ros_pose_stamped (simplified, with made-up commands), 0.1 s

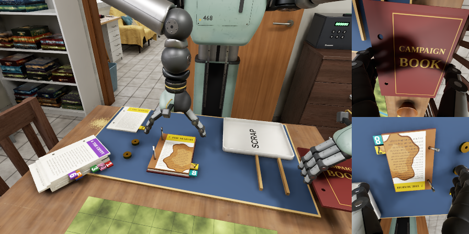R 488 -122 112, 0 -2 -100, -3 -100 2, 126, tips 0 -89 137, 23 87 139, 0 87 139, -23 87 139. L 615 293 120, 0 -4 -100, 4 100 -4, 126, tips 0 79 143, 23 -72 146, 0 -71 146, -23 -71 146. Base. Camera 1013 -24 506, -83 -15 -54, -17 99 -1
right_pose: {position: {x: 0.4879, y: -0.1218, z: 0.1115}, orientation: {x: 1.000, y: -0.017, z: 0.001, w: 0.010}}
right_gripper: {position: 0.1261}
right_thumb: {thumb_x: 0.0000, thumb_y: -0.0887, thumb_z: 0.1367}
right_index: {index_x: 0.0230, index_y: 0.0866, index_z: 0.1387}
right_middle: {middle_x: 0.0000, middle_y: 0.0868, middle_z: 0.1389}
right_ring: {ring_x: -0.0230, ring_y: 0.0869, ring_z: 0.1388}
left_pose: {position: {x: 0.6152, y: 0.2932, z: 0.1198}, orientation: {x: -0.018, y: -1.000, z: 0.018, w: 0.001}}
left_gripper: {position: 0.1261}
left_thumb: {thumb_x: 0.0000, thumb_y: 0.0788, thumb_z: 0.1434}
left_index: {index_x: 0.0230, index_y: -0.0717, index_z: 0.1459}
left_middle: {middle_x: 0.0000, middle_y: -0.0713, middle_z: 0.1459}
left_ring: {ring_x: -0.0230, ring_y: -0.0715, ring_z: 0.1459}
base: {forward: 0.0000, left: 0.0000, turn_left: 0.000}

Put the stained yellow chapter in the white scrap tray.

right_pose: {position: {x: 0.4878, y: -0.1231, z: 0.1087}, orientation: {x: 1.000, y: -0.017, z: 0.000, w: 0.009}}
right_thumb: {thumb_x: 0.0000, thumb_y: -0.0877, thumb_z: 0.1371}
right_index: {index_x: 0.0230, index_y: 0.0869, index_z: 0.1385}
right_middle: {middle_x: 0.0000, middle_y: 0.0855, middle_z: 0.1398}
right_ring: {ring_x: -0.0230, ring_y: 0.0856, ring_z: 0.1397}
left_pose: {position: {x: 0.6152, y: 0.2932, z: 0.1202}, orientation: {x: -0.018, y: -1.000, z: 0.018, w: 0.001}}
left_gripper: {position: 0.1174}
left_thumb: {thumb_x: 0.0000, thumb_y: 0.0606, thumb_z: 0.1496}
left_index: {index_x: 0.0230, index_y: -0.0621, index_z: 0.1487}
left_middle: {middle_x: 0.0000, middle_y: -0.0592, middle_z: 0.1491}
left_ring: {ring_x: -0.0230, ring_y: -0.0619, ring_z: 0.1487}
base: {forward: 0.0000, left: 0.0001, turn_left: 0.000}
